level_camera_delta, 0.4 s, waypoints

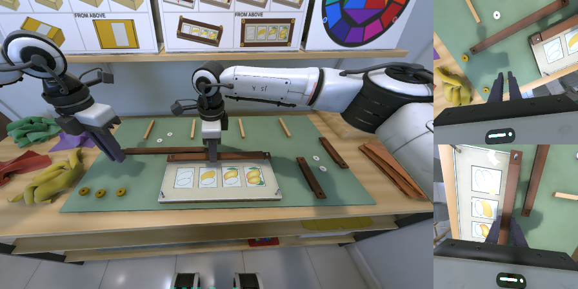R -12 385 323, 2 100 0, -3 0 100, 25. L -290 325 268, 0 100 0, 96 0 -27, 13. Base. Head 0 46. Camera 443, 0 72 70, 100 0 0

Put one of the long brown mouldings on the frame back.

R500514501500500502494 L500500500 B500500500 E498501
